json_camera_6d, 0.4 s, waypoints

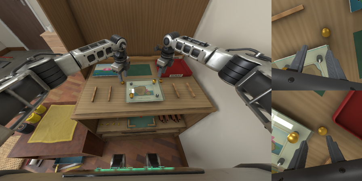R 171 -113 598, 0 63 78, 67 -57 47, 40. L -79 -83 574, 0 63 78, 49 -68 55, 40. Base. Camera 1273, 0 -63 -78
{"right": {"position": [0.171, -0.113, 0.598], "rotation": [-0.741, -0.523, 0.422, 0.672, -0.575, 0.467], "gripper": 0.040}, "left": {"position": [-0.079, -0.083, 0.574], "rotation": [-0.874, -0.378, 0.306, 0.486, -0.680, 0.549], "gripper": 0.040}, "base": [0.000, 0.000, 0.000]}

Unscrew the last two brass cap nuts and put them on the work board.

{"right": {"position": [0.155, -0.106, 0.590], "rotation": [0.089, -0.772, 0.630, 0.996, 0.070, -0.055], "gripper": 0.040}, "left": {"position": [-0.061, -0.056, 0.549], "rotation": [-0.404, -0.708, 0.579, 0.915, -0.312, 0.256], "gripper": 0.040}, "base": [0.000, 0.000, 0.000]}
